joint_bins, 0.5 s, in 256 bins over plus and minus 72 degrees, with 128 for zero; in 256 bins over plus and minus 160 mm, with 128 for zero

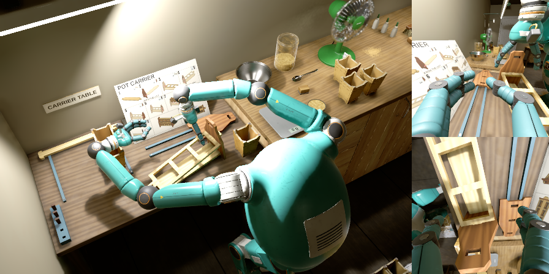R joints 151 -1 -102 39 133 -99 70, 442 184 191, -3 -18 -98, 100 -7 -2, 126, tips 0 -76 145, 12 74 146, -12 74 147. L joints 59 66 3 57 140 -98 15, 558 367 211, 15 -99 -8, -99 -15 -1, 19, tips 0 19 145, 12 -18 147, -12 -17 147. Torso joints 390. Base. Camera -577 688 1443, 58 -32 -75, -50 -87 -2

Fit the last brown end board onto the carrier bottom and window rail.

128 129 128 130 128 129 128 255 128 128 128 128 128 128 128 128 128 128 128 128 129 128 129 128 39 128 128 128 128 128 128 128 128 128 128 128 124 126
